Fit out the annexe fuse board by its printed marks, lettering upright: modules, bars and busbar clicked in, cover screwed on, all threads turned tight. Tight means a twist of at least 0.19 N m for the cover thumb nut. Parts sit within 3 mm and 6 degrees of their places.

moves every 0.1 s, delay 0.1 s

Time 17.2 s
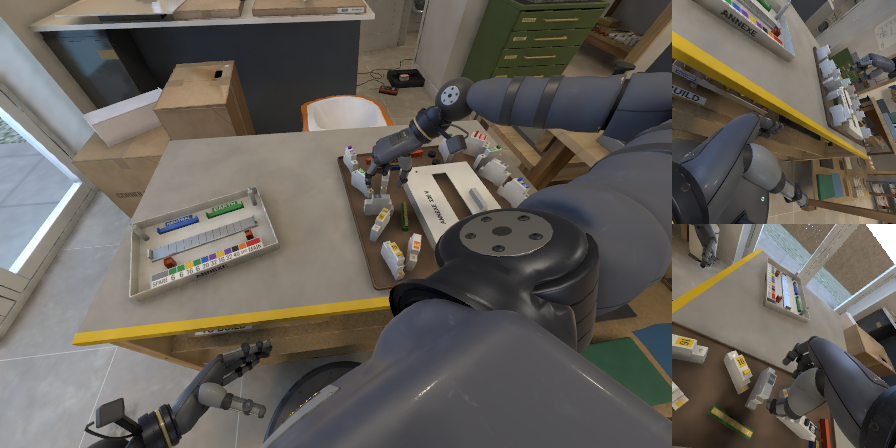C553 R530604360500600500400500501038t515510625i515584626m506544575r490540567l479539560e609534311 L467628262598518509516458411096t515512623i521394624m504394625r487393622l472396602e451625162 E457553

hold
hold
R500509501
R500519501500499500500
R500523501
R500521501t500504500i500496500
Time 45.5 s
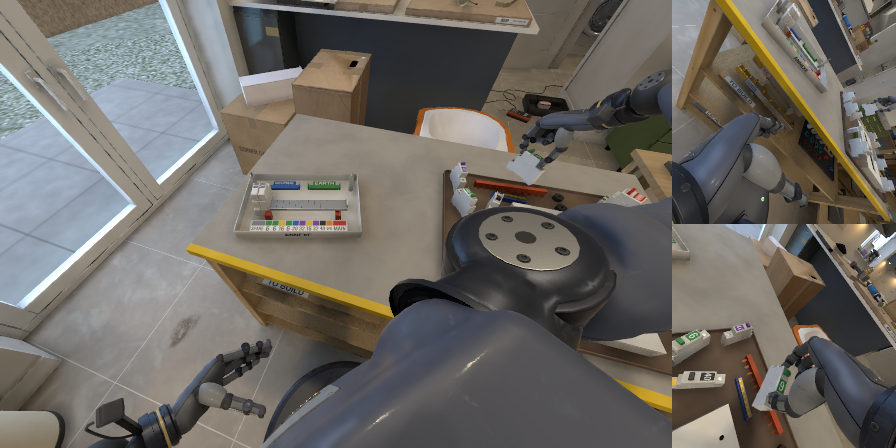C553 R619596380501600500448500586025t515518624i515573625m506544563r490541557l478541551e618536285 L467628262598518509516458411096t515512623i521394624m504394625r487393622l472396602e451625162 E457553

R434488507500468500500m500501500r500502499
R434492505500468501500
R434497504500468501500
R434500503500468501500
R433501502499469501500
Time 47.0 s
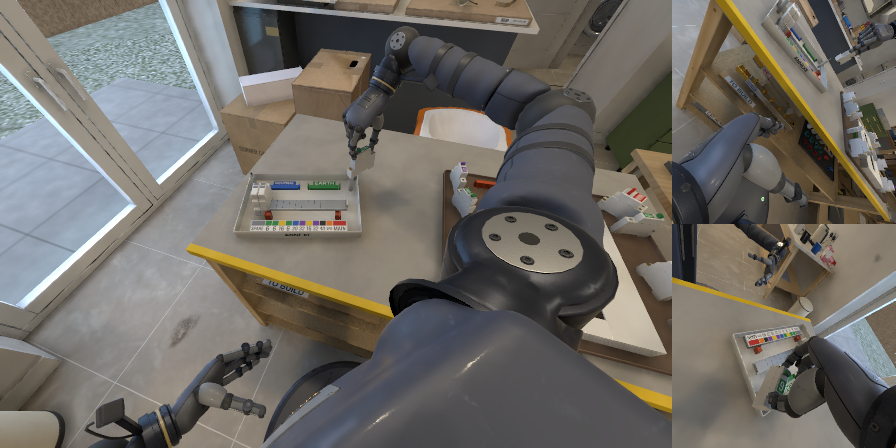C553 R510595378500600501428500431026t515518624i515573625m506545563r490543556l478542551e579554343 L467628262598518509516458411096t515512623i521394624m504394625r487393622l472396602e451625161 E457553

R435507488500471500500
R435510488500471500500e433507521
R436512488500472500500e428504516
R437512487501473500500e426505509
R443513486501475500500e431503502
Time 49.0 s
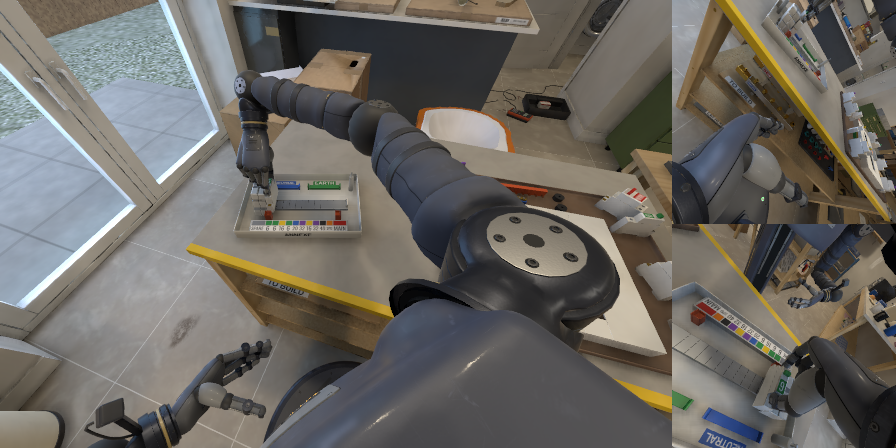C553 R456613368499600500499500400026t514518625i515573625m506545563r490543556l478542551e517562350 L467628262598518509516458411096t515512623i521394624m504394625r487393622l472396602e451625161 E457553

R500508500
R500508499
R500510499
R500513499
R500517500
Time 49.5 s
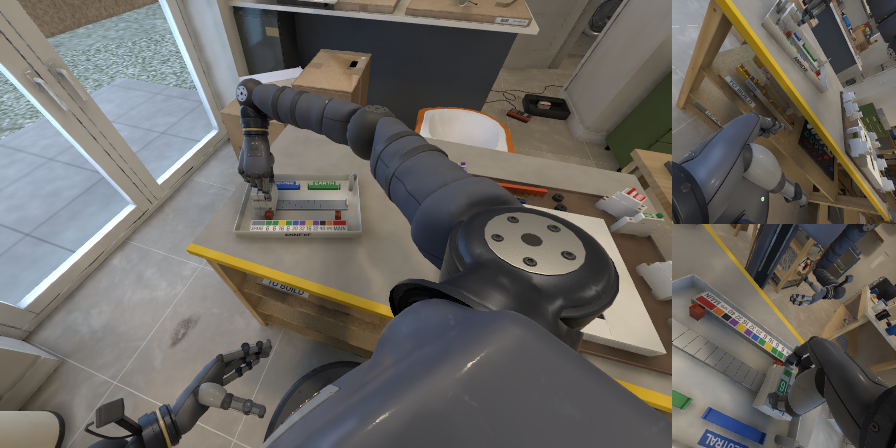C553 R456617368499600501499501400026t514518624i515572625m506545563r490543556l478542551e516564351 L467628262598518509516458410096t515512623i521394624m504394625r487393622l472396602e450625162 E457553

R500519501
R500519501
R501518501
R501511502
R500505502t501513498i501490498
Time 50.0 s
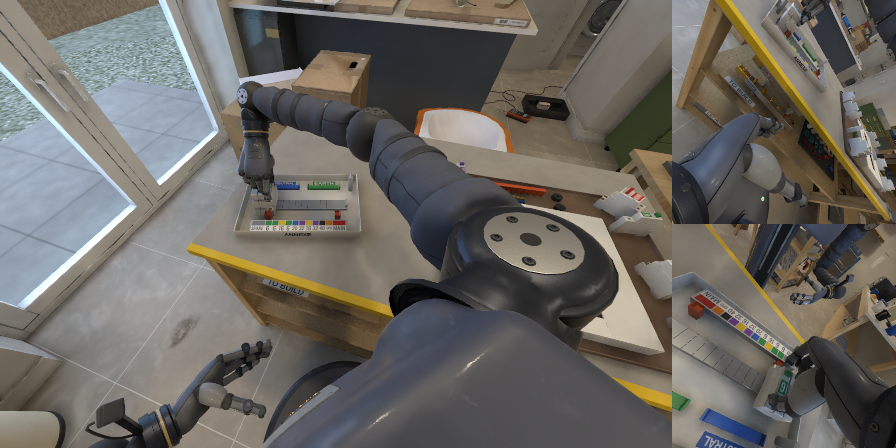C553 R456617368498600501499501400026t514517624i515571625m506545563r490543556l478542551e516565351 L467629263598518509516458410096t515512623i521394624m504394625r487393622l472396602e450625162 E457553

R500502501t501504500i501496500
R500500501t500499500i500501500
Rt500497500i500501500
R500500500t500496500i500502500
Rt500495500i500503500
Rt500495500i500509500m500499505r500498504l500499501
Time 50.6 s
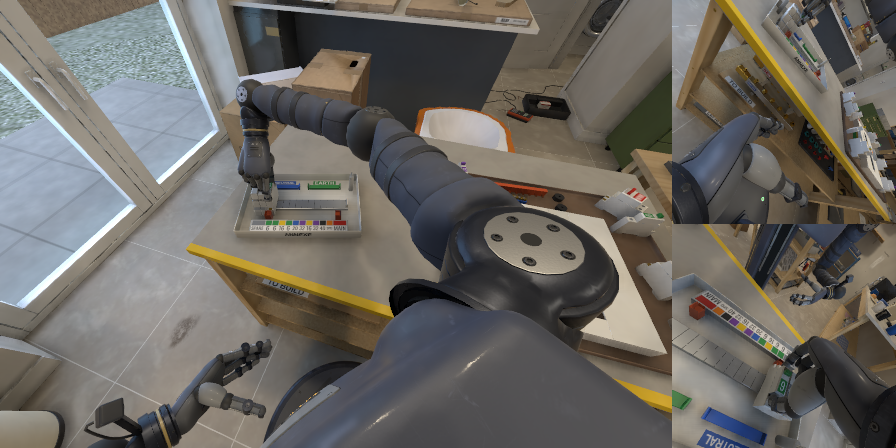C553 R456617368499600501499501400031t515514624i515575625m506545563r490543556l478542551e517564350 L467628262598518509516458411096t515512623i521394624m504394625r487393622l472396602e451625162 E457553

Rm500498507l501498505
Rm500498507r500498507l500499504
Rm500500506r500500504l500499503e500495501
R501496500m500500504r500500504l500500502e501492501 L500496500e500495500
R500488500t500501500m500500503r500500502e501488500 L500488500e500488500
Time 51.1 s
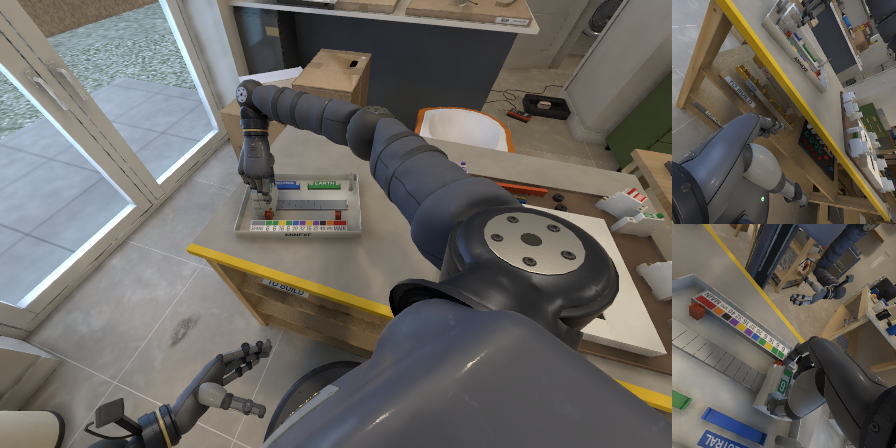C553 R456617368499600501499501400039t515509624i515583625m506543572r490541563l478540556e517563350 L467628262598518509516458411096t515512623i521394624m504394625r487393622l472396602e451624162 E457553

R500480500r500500502l501500502e500482500 L500480500e500482500
R500475500r500500502e500478500 L500475500e499479500
R500475500l500500502e501477500 L500475500e499479500
R500477500r500499501e501478500 L500477500e500479500
R500478500e500479500 L500478500e500479500
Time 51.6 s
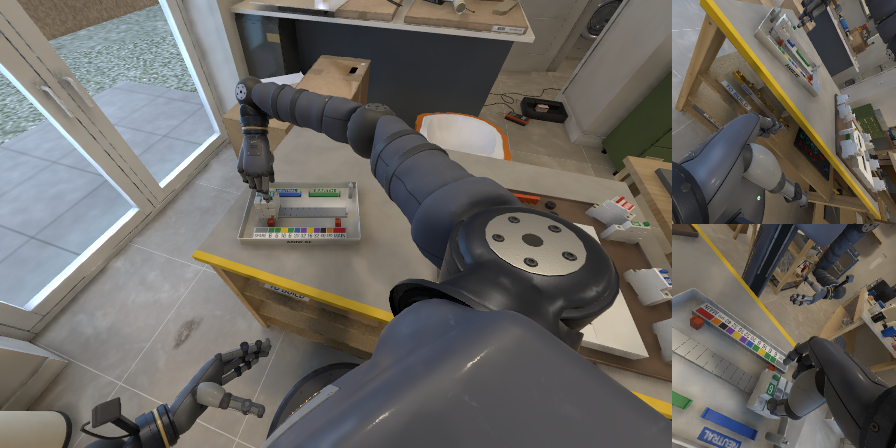C553 R456615368499600501499501400038t515510624i515583625m506543574r490541566l478540559e517562350 L467627262598518509516458411096t515512623i521394624m504394625r487393622l472396602e450624162 E457553

R500479500l501499501e500479500 L500479500e500479500
R500480499e500480500 L500480500e500479499
R500484500e500481500 L500484500e501479499
R500492500e500487499 L501491500e502484499
R500498500 L501498500
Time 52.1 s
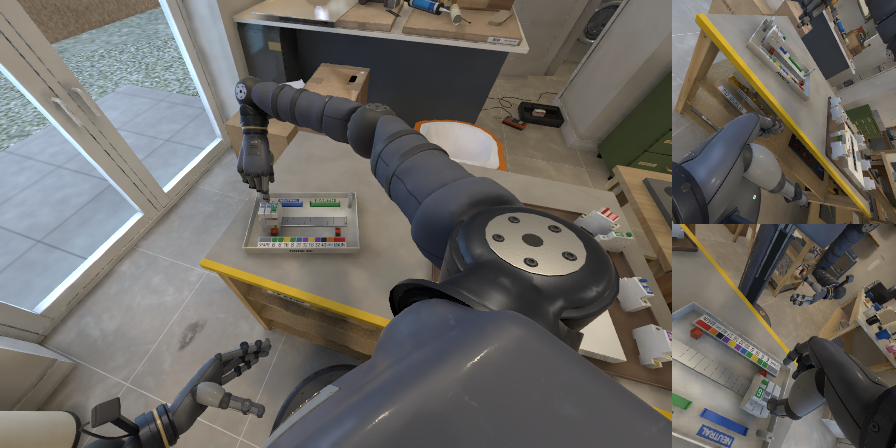C553 R456616368499600501499501400038t514510624i515583625m506543574r490540566l479539560e517563350 L467628262598518509516458410096t515512623i521394624m504394625r487393622l472396602e450624162 E457553

hold
hold
hold
R501498500500501500500
R507490501500507500500
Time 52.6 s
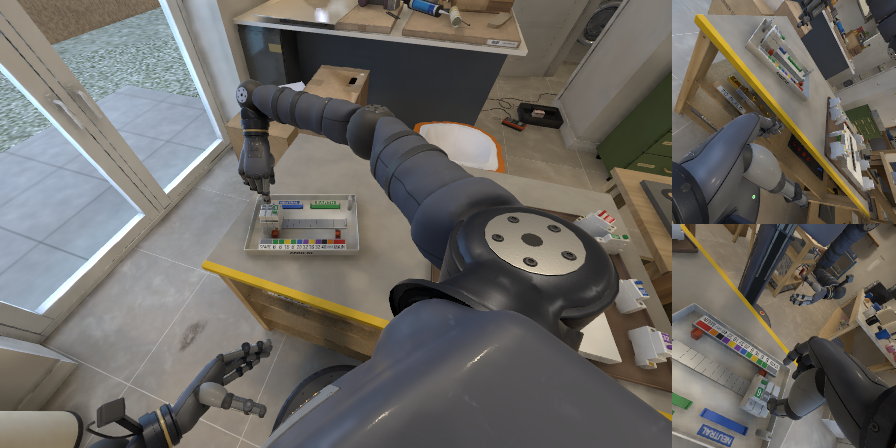C553 R456617368499600501499501400038t514510624i515583625m506543574r490540566l479539560e517564350 L467628262598518509516458411096t515512623i521394624m504394625r487393622l472396602e451625162 E457553

R515482501500514500500
R525486502500523500500
R533495503500530501500
R539499504500536501500e572499500
R542499504499539500500
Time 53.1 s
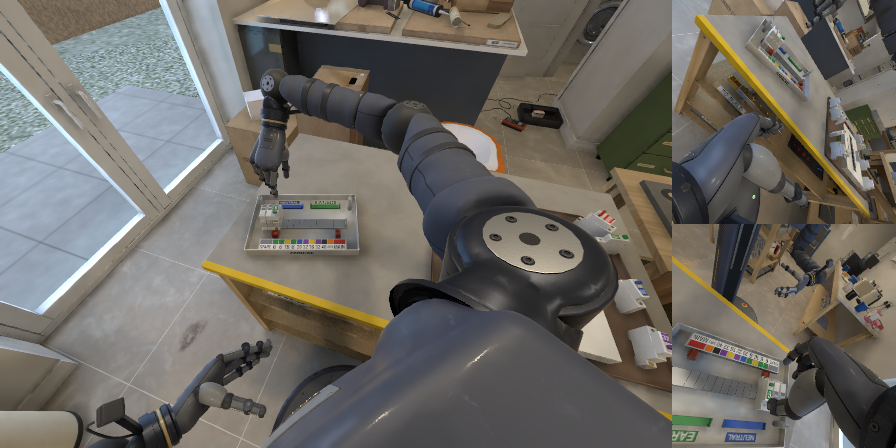C553 R468612369499600501460501408038t514510624i515583625m506543574r490540566l479539560e545563353 L467628262598518509516458411096t515512623i521394624m504394625r487393622l472396602e451625162 E457553

R543498503499539500500
R543499503500539501500
R544499503500539501500
R545499503499539500500
R545499502499539500500
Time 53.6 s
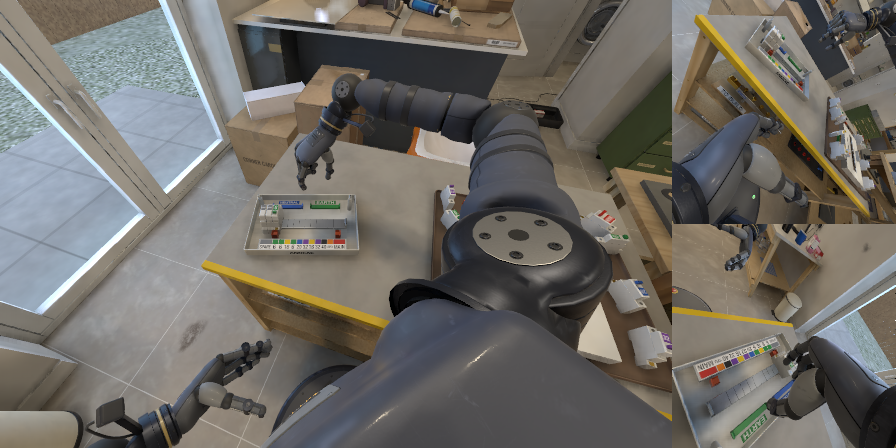C553 R492611371500600501408501460038t514510624i515583625m506543574r490540566l479539560e582557341 L467628262598518509516458411096t515512623i521394624m504394625r487393622l472396602e450625162 E457553

R546500502500539500500
R547500501500539500500
R547500501500540500500
R548500501500540500500e530475460
R549500501500539500500e526477460
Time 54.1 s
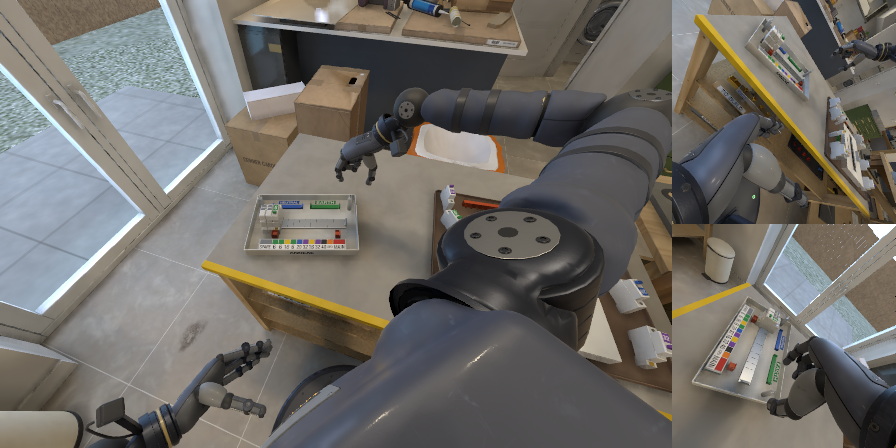C553 R515611372501600501404501527038t514510624i515583625m506543574r490540566l479539560e602545323 L467628262598518509516458410096t515512623i521394624m504394625r487393622l472396602e450625162 E457553

R550500501500539501500
R552501500499540501500
R553501499499540500500
R554500499500540500500e512492466
R556501498500540500500e512499466
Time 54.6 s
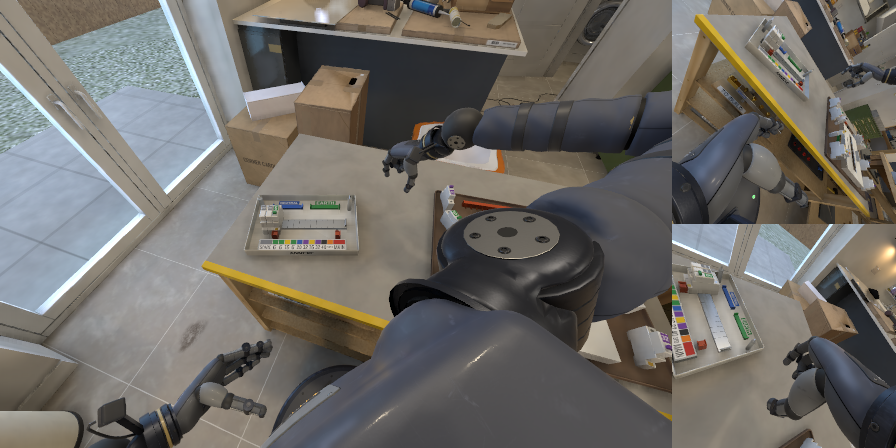C553 R547612372500600500454500589038t514510624i515583625m506543574r490540566l479539560e614532299 L467629262598518509516458411096t515512623i521394624m504394625r487393622l472396602e451625162 E457553

R558502498500539499500e510501470
R561502497500539499500
R562503496500540500500
R563503494500539500500
R564503494500538499500
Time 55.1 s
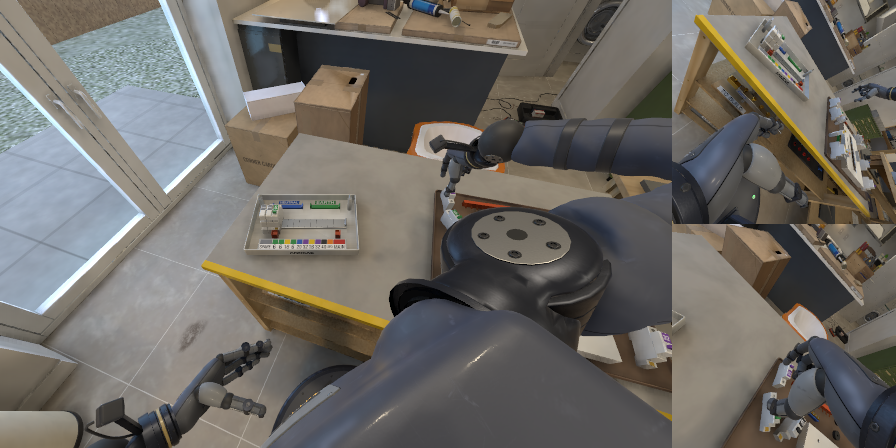C553 R580613369499600500527500596038t514510624i515583625m506543574r490540566l479539560e617532284 L467628262598518509516458410096t515512623i521394624m504394625r487393622l472396602e451625162 E457553

R565504493499536499500e503503487
R565504492499534500500
R564504490500532500500
R563505489500530499500
R563505489500528499500
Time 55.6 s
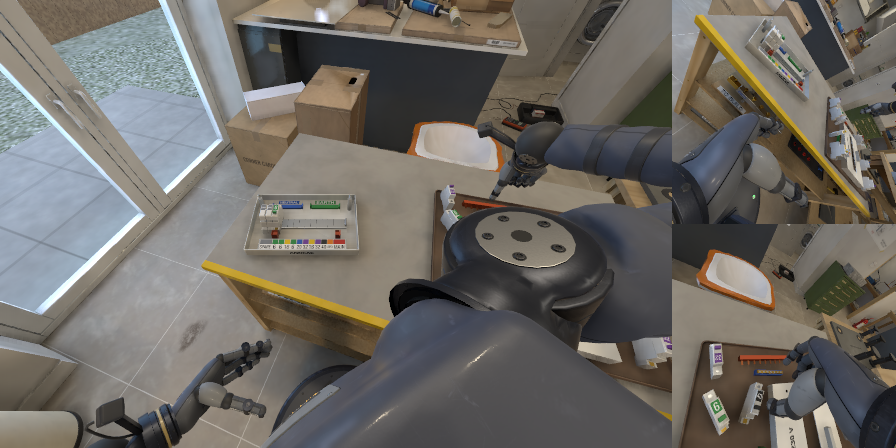C553 R616615364499600500580501560038t514510624i515583625m506543574r490540566l479539560e618533279 L467628262598518509516458411096t515512623i521394624m504394625r487393622l472396602e450625162 E457553

R563505488500527499500
R563506486499525499500e501506502
R563506486499523500500e502511501
R562507485500521500500e501509504
R562507483500519499500e501511508
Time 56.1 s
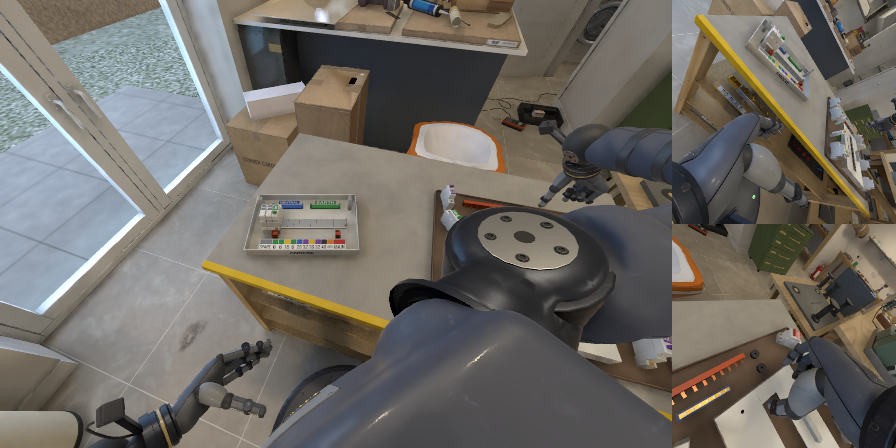C553 R651619357499600500599501515038t514510624i515583625m506543574r490540566l479539560e619537280 L467629262598518509516458411096t515512623i521394624m504394625r487393622l472396602e451625162 E457553

R562507482500516499500
R560507482500515499500
R555507483500512499500
R549507484500509499500
R538510487500506499500
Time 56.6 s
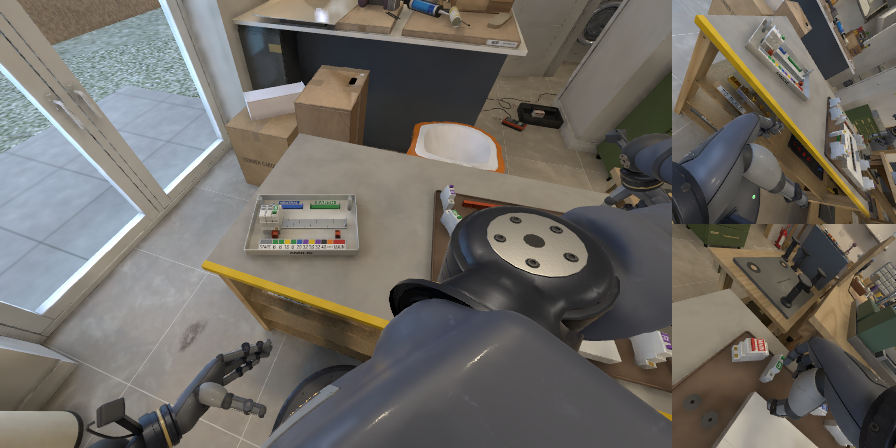C553 R680622348499600500599501489038t514510624i515583625m506543574r490540566l479539560e619544285 L467628262598518509516458411096t515512623i521394624m504394625r487393622l472396602e451625162 E457553

R526511492500504499500
R513507496
hold
R500500500
hold
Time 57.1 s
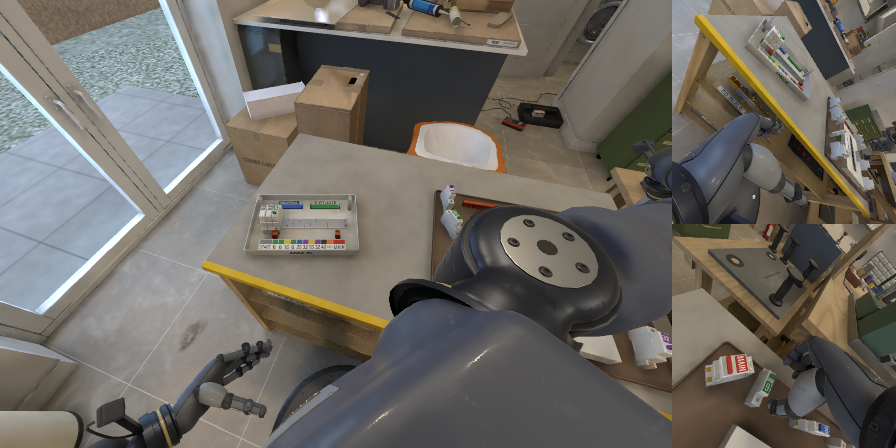C553 R693627343500600500598500482038t514510624i515583625m506543574r490540566l479539560e618551290 L467628262598518509516458411096t515512623i521394624m504394625r487393622l472396602e451625161 E457553

hold
hold
hold
R501510500500501500500
R502519500
R502523501 L500500500
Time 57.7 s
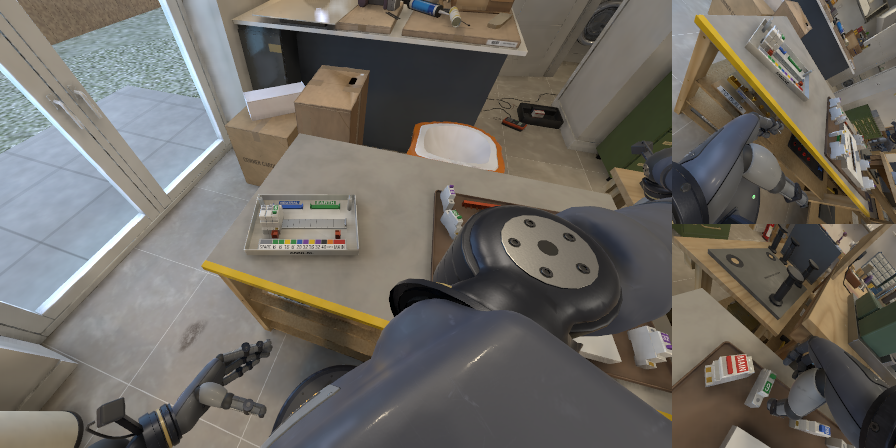C553 R693630344500600500598500481038t514510624i515583625m506543574r490540566l479539560e618554292 L467629262598518509516458410096t515512623i521394624m504394625r487393622l472396602e451625162 E457553

R502521500t500503500i500495500
R501517500t500504500i500494500
R500512500t500504500
R499506500t500504500i500495500
Rt500504500i500495500
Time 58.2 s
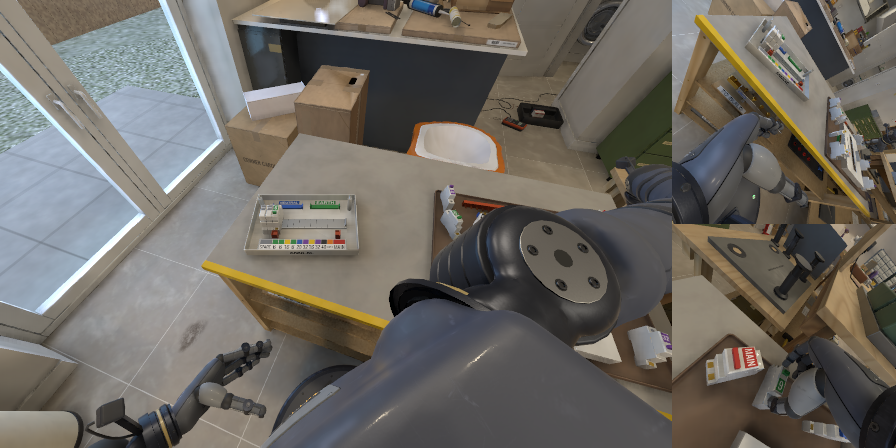C553 R694639344500600500598500481031t515514624i515578625m506543574r490540566l479539560e616561295 L467628262598518509516458411096t515512623i521394624m504394625r487393622l472396602e451625162 E457553

Rt500504500
Rt500504500i500501500
Rt501502500i501498500
Rt501507499i501491499m500500498r500501498l500501498
Rt501512498i501485498m500500497r500500497l500500497
Rt501513497i501486497m500500497r500500497l501500497
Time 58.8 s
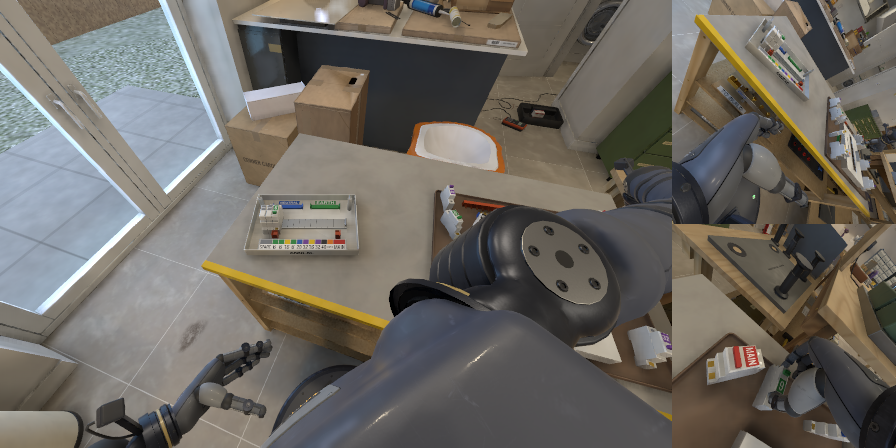C553 R693639344500600500598500481025t515518624i515573625m506543572r490540564l479539558e616560295 L467629262598518509516458411096t515512623i521394624m504394625r487393622l472396602e450625162 E457553

R500498500t501515497i502485497m500500497r500500497l501500497
R499486501t501516497m500500497r500500497
R496472502500497500500m500500497r500500497l500500498
R488460507500491500500m500500497r500500497l500500498
R480454514500485500500e507467474 Le499500500
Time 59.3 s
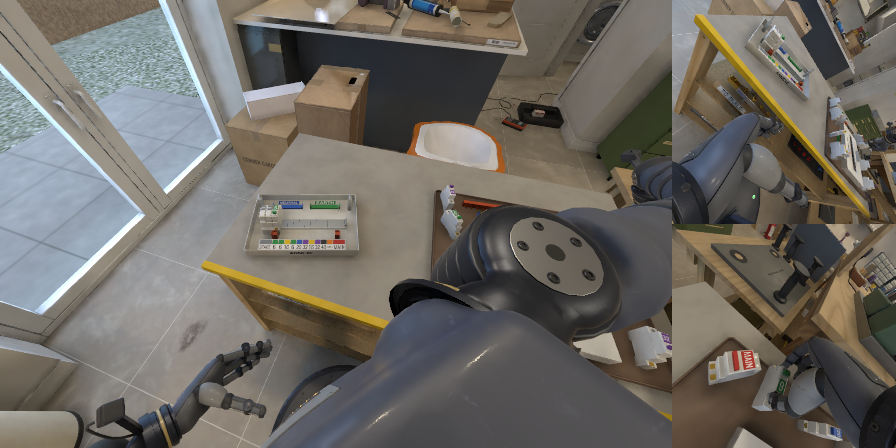C553 R691629345500600500599500487025t515518624i515573625m506543567r490540560l479539554e618552290 L467628262598518509516458411096t515512623i521394624m504394625r487393622l472396602e450625161 E457553

R468460523500476500500m500500497r500501497l500501498
R458471530500468500500
R451484532500463500500
R448495531500461500500m500501498r499501499l500501499
R447500530500460501500
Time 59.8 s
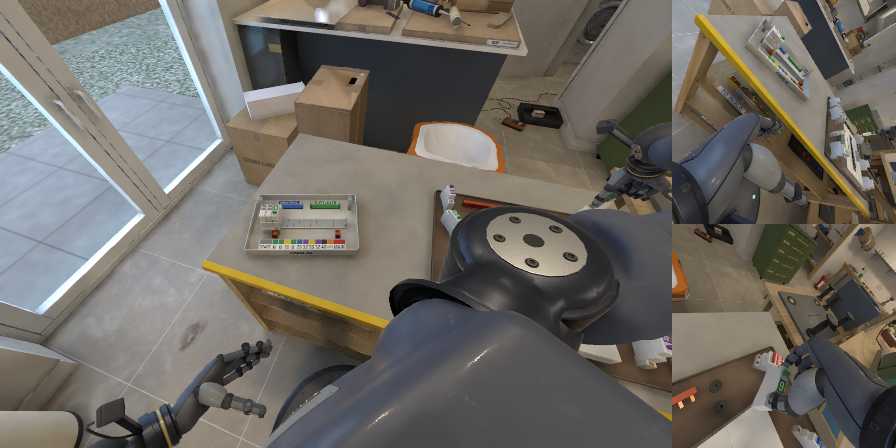C553 R668615361501600499589499545025t515518624i516573625m506543564r490541557l479541552e620540278 L467628262598518509516458411096t515512623i521394624m504394625r487393622l472396602e450625161 E457553

R445501529500460501500
R444501526501460501500m500501499r500501499l500501499
R443501524501461501500
R443501522500461501500e501512503
R442501521500460501500e501517507
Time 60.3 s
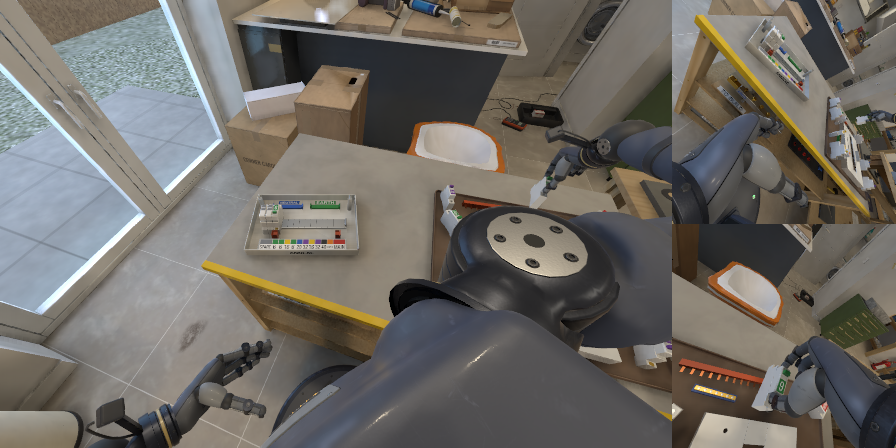C553 R638615375501600500534500594026t515518624i516573625m506545562r490542556l478542551e620542277 L467628262598518509516458411096t515512623i521394624m504394625r487393622l472396602e450625162 E457553

R441500519500460501500e500519508
R440500516500461500500e500522512 Le501500500
R438500514500461500500
R438500513500461501500
R438501510500460501500
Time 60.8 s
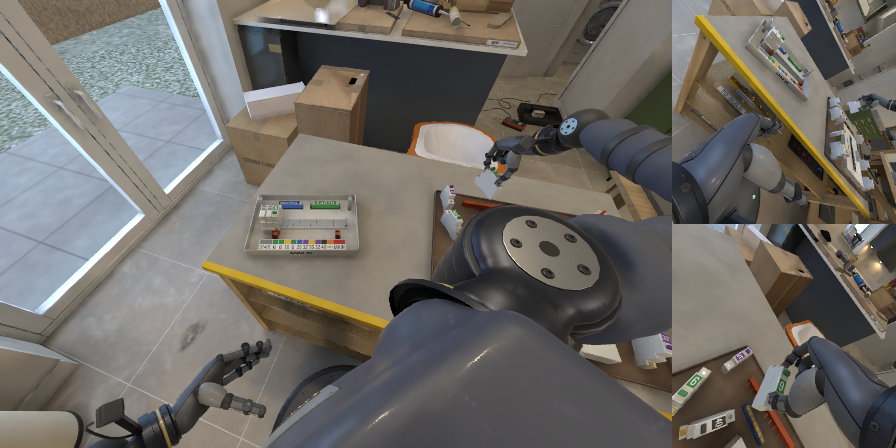C553 R605615384501600501461500592026t515518624i516573625m506545562r490542556l478542551e619553285 L467629262598518509516458411096t515512623i521394624m504394625r487393622l472396602e450625162 E457553

R437500508500460500500
R436501506500461500500
R435501504499461500500
R435501502499462500500
R436501501500462500500
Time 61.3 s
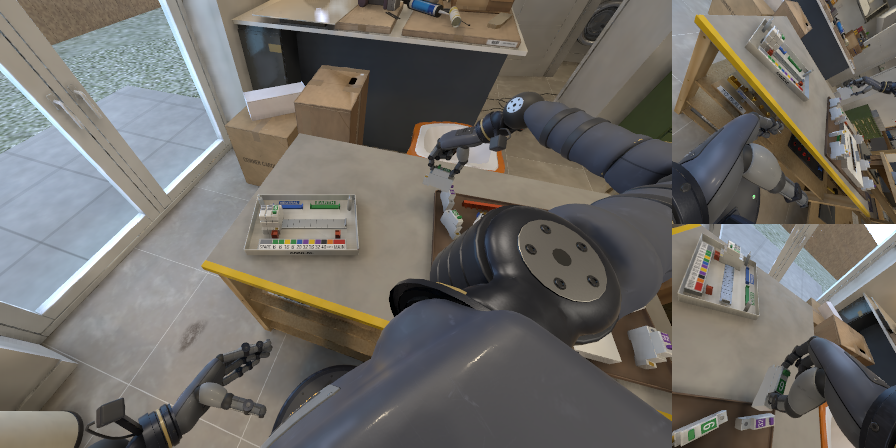C553 R569616387501600501409500540026t515518624i516573625m506545562r490542556l478542551e613556305 L467628262598518509516458411096t515512623i521394624m504394625r487393622l472396602e451625161 E457553

R436502498500463500500
R436502496500464501500
R436501495499464501500
R436501494499464500500
R436502492500465500500
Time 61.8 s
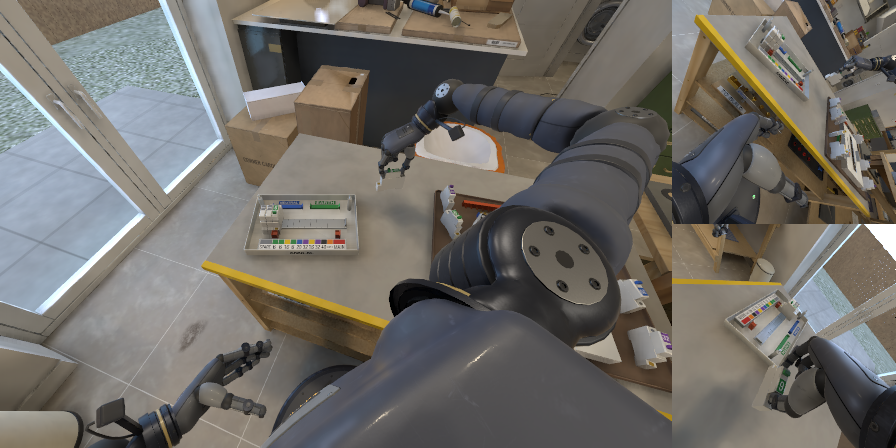C553 R533617385500600501404500471026t515518624i516573625m506545562r490542556l478542551e595551331 L467628262598518509516458411096t515512623i521394624m504394625r487393622l472396602e450625161 E457553

R436502490500466500500
R436501488500466500500e443490537
R437502487500466500500e438491533
R437504487500467500500e433496528
R438509486500468500500e431501521
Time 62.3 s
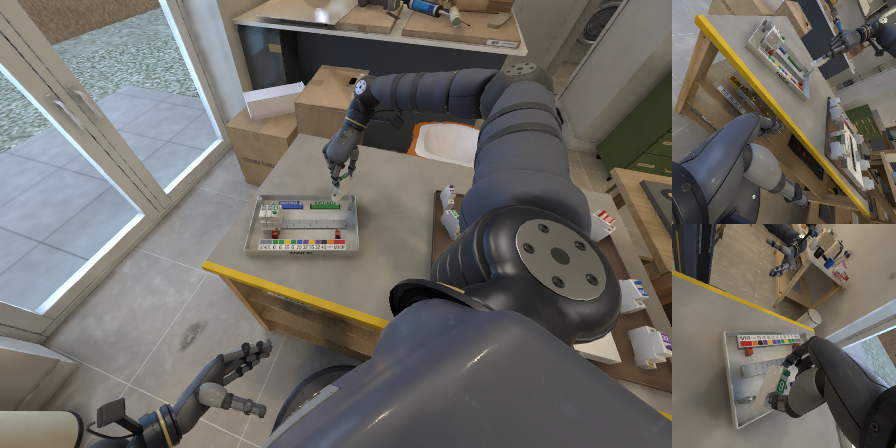C553 R498619379500600501441500419026t515518624i516573625m506545562r490542556l478542551e563546350 L467628262598518509516458411096t515512623i521394624m504394625r487393622l472396602e451625161 E457553

R439512485500469500500e427505515
R440514484500471500500
R446515484500474500500
R455516486500477500500
R469518490500484501500
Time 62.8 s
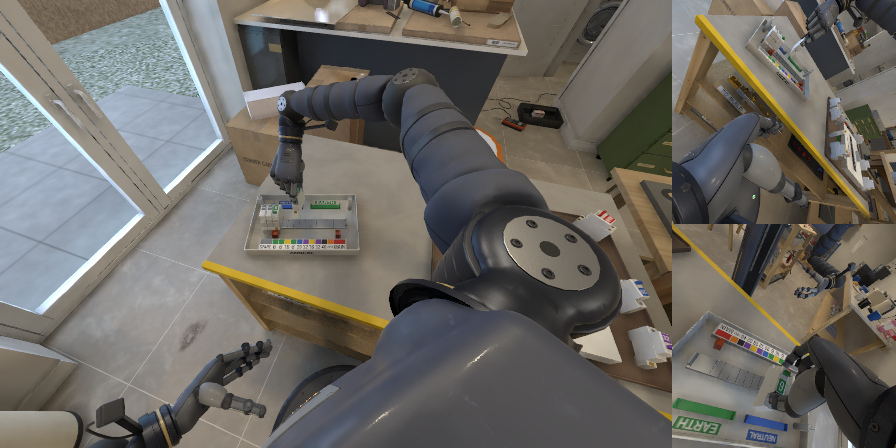C553 R468627371500600500490500400026t515518624i516573625m506545562r490542556l478542551e526553353 L467628262598518509516458411096t515512623i521394624m504394625r487393622l472396602e451625161 E457553

R482519494500491501500
R493512498
hold
R500499500501500500500
hold
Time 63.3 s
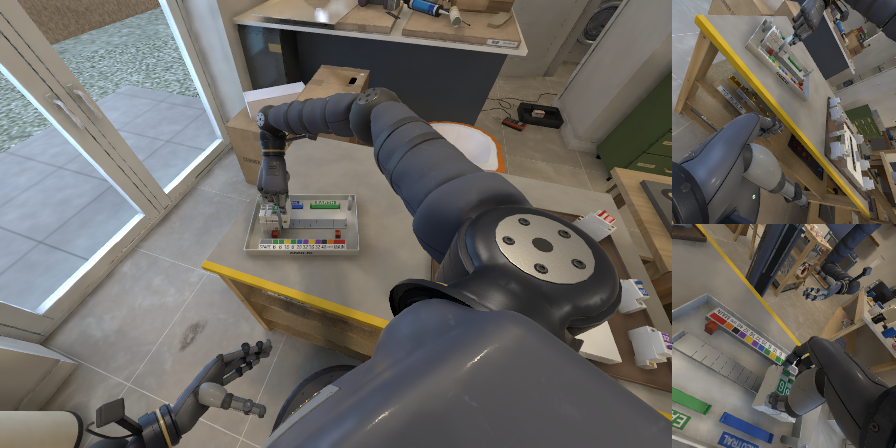C553 R463632369499600500499500400026t515518624i516573625m506545562r490542556l478542551e518557351 L467628262598518509516458411096t515512623i521394624m504394625r487393622l472396602e451625161 E457553

hold
R498498499499500501500t502515498r500501500e498498500
R497497497498500502500e499497500
R497500498
R497504499
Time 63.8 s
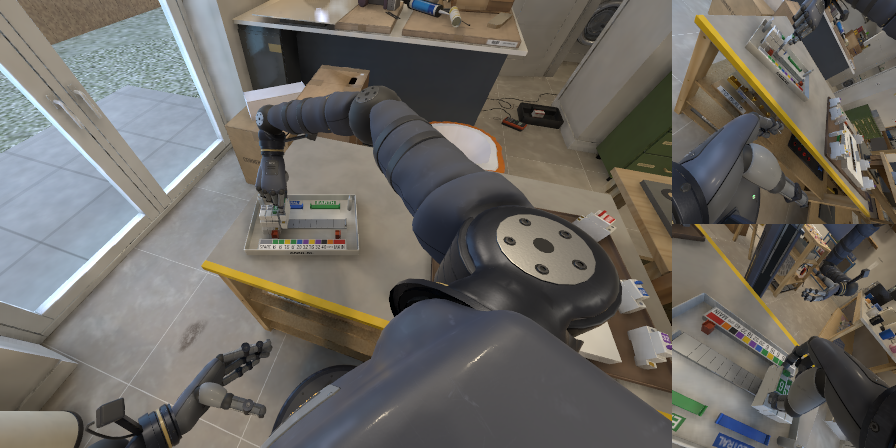C553 R462632369497600499499498400026t515518624i516573625m506545562r490543556l478542551e518556351 L467629262598518509516458411096t515512623i521394624m504394625r487393622l472396602e451625161 E457553

R496508500
R496511500
R498511499
R499509499
R500507500
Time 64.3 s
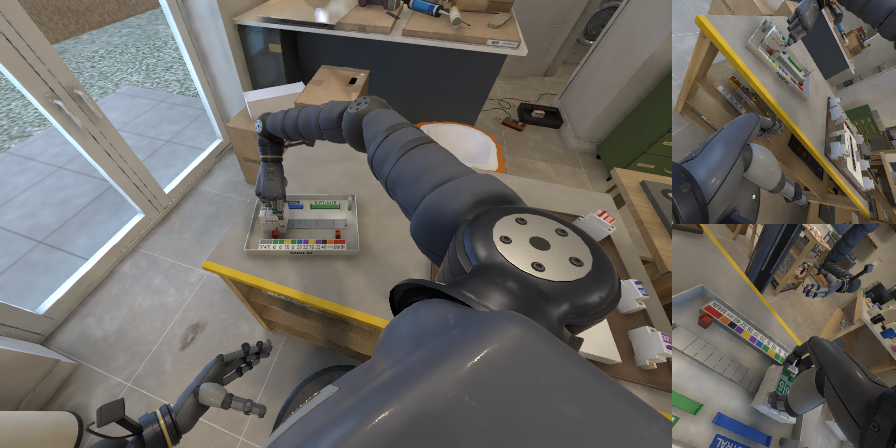C553 R460637369498600498499498400026t516518625i516573625m506545562r490543556l478542551e514560350 L467629262598518509516458411096t515512623i521394624m504394625r487393622l472396602e451625161 E457553

R500508499
R500510500
R500513500
R501517500
R501519501
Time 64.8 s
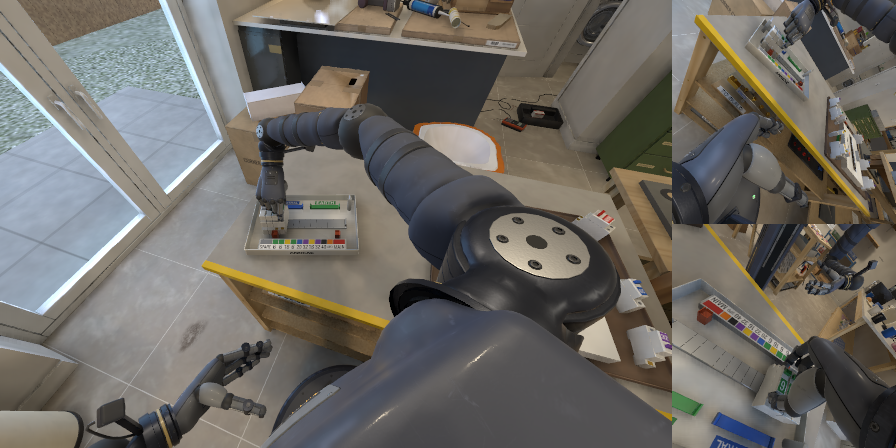C553 R460640369497600499499499400025t516518624i516573625m506545562r490543556l478542551e512563350 L467629263598518509516459410096t515512623i521394624m504394625r487393622l472396602e450625162 E457553

R501519501
R502518501
R502511501
R502505501t500511498i501489498
R501502501t500504500i500496500e501496500
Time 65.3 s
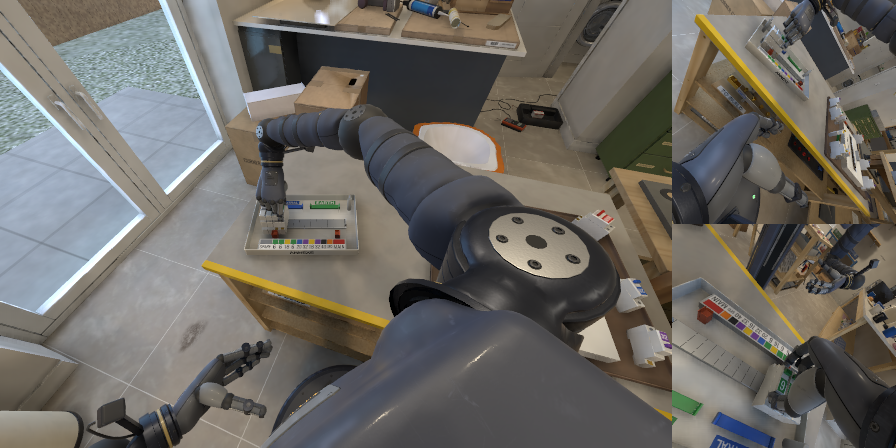C553 R460640369497600499499499400025t516519624i516573625m506545562r490543556l478542551e513563350 L467629262598518509516458410096t515512623i521394624m504394625r487393622l472396602e451625162 E457553

R501500501t500499500i500501500
Rt500497500i500501500
Rt500496500i500502500
R500500500t500495500i500503500
Rt500492500i500508500m500499505r500499502l500498504
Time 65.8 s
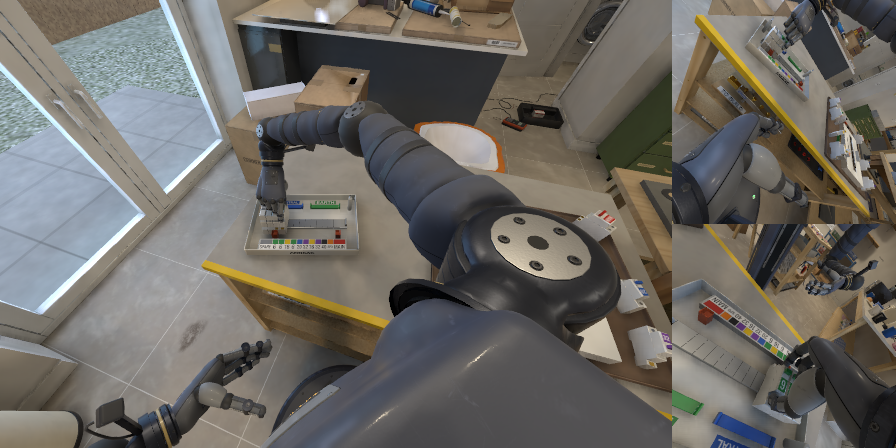C553 R460640368497600499499499400031t516515624i515577625m506545562r490543556l478542551e513562349 L467628262598518509516458411096t515512623i521394624m504394625r487393622l472396602e451625162 E457553

Ri500506500m500498507r500498506l500499503
Rt500497500i500504500m500499508r500499504l501498506
R501498500m500500506l500500503
R501488500t500501500m500500505r500500502l500500503
R500476500m500500503l500500502
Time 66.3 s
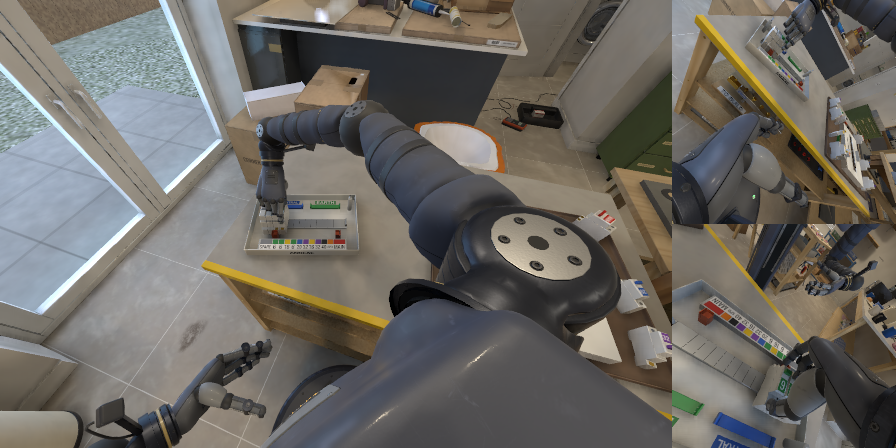C553 R460639368498600498499498400039t515509624i515583625m506543572r490541561l478540556e513561350 L467628262598518509516458411096t515512623i521394624m504394625r487393622l472396602e451625162 E457553

R500471499r500500502
R500473500r500500502
R500484500r500500502l501500501
R500495500r500500502
hold
